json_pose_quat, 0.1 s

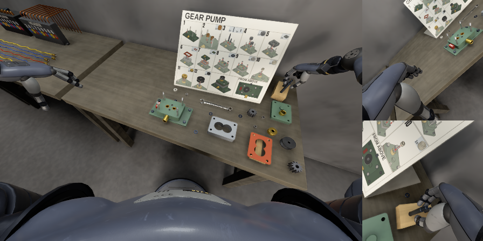R 627 -538 955, 0 0 -100, 94 34 0, 20, tips 15 29 124, 24 64 125, 6 64 125, -10 40 66, -21 39 60. L 400 399 1093, 0 0 -100, -87 50 0, 96, tips 15 12 123, 21 -106 124, 4 -106 125, -13 -107 122, -28 -104 102. Base. Head 1 58. Camera 119 2 1405, 52 1 -85, 2 -100 0
{"right": {"position": [0.627, -0.538, 0.955], "rotation": [0.001, 0.576, 0.818, 0.000], "gripper": 0.020, "thumb": [0.015, 0.029, 0.124], "index": [0.024, 0.064, 0.125], "middle": [0.006, 0.064, 0.125], "ring": [-0.010, 0.040, 0.066], "little": [-0.021, 0.039, 0.060]}, "left": {"position": [0.400, 0.399, 1.093], "rotation": [0.000, -0.502, 0.865, -0.002], "gripper": 0.096, "thumb": [0.015, 0.012, 0.123], "index": [0.021, -0.106, 0.124], "middle": [0.004, -0.106, 0.125], "ring": [-0.013, -0.107, 0.122], "little": [-0.028, -0.104, 0.102]}, "base": [0.000, 0.000, 0.000], "head": [0.023, 1.019]}

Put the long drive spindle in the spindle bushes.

{"right": {"gripper": 0.011, "thumb": [0.015, 0.034, 0.124], "index": [0.024, 0.060, 0.125], "middle": [0.006, 0.059, 0.125], "ring": [-0.010, 0.040, 0.067]}}
